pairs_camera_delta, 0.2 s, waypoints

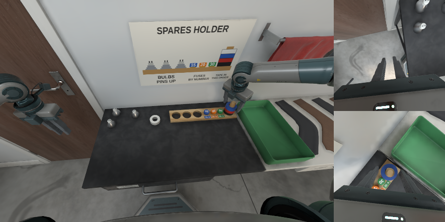R 373 -32 735, 25 47 84, 57 63 -52, 78. L -472 94 585, 1 63 77, 100 -3 1, 26. Base. Head -4 50. Camera 1423, 0 -64 -77

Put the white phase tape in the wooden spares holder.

R: position x=+0 y=-9 z=-12 | L: position x=+0 y=+0 z=+0
